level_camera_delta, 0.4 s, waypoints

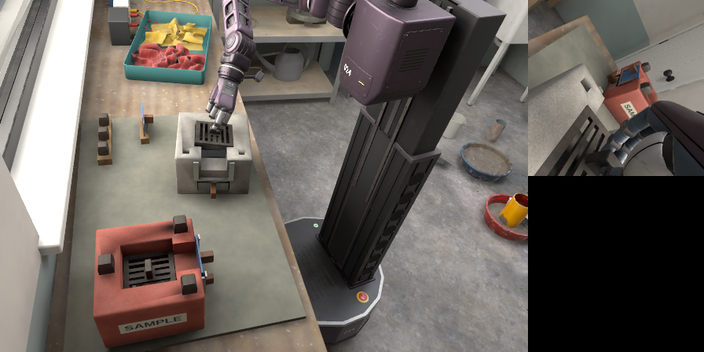R -53 645 829, -37 92 -11, 7 -9 -99, 7, tips 12 30 104, 20 50 106, 5 50 105, -9 36 47, -18 35 43. Base. Camera 815, 8 70 71, 99 -11 0

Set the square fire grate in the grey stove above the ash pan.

R496532496511500491493t503517494i498489496m500491496r500500500l500500500 B500500500
